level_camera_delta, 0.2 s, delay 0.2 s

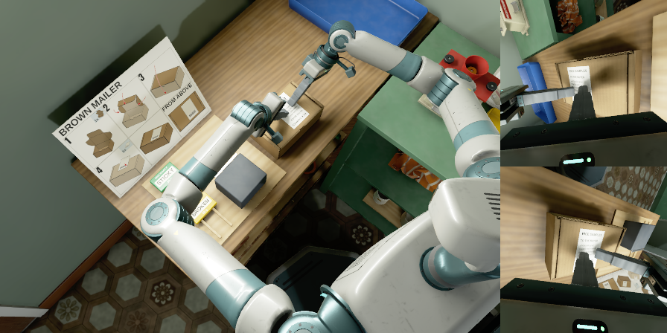R 147 1123 657, -45 83 -32, -53 -54 -65, 0. L 117 1124 615, 45 76 46, -53 65 -55, 0. Base. Camera 2069, 1 93 36, 100 -1 0

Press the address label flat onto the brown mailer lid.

R498496502500500500501 L498496502500500500501 B500500500
